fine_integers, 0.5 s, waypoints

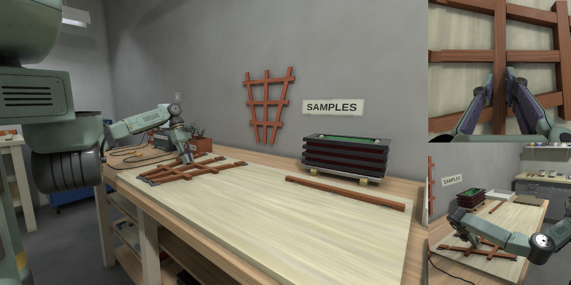R 724 256 44, 1 -45 -90, -100 -1 0, 21. Base. Camera 144 -514 311, 68 70 -19, 71 -70 -2
72382,25568,4420,19738,-19597,4667,2109,0,0,0

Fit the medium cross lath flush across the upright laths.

72327,25502,4338,19764,-19605,4577,3729,-22,-15,0
